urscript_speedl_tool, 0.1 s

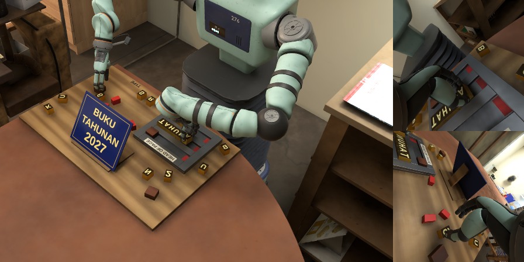R -244 932 1133, 0 100 0, -18 0 -98, 42, tips 13 12 105, 17 67 106, 4 67 105. L 56 972 940, -7 99 -8, -64 -10 -76, 25, tips 13 -20 104, 18 -58 105, 4 -58 105. Base. Camera 1771, 6 71 70, 100 -9 0

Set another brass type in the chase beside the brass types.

speedl(in_tool([0.000, 0.000, 0.000, 0.00, 0.00, 0.00]), a=5) # right
rq_move(120) # right
set_thumb([0.000, 0.000, 0.000]) # right
set_index([0.000, 0.000, 0.000]) # right
set_middle([0.000, 0.000, 0.000]) # right
speedl(in_tool([-0.008, -0.007, 0.019, 0.21, -0.01, 0.00]), a=5) # left
rq_move(222) # left
set_thumb([0.000, 0.000, 0.000]) # left
set_index([0.000, 0.000, 0.000]) # left
set_middle([0.000, 0.000, 0.000]) # left
set_base([0.000, 0.000, 0.00])
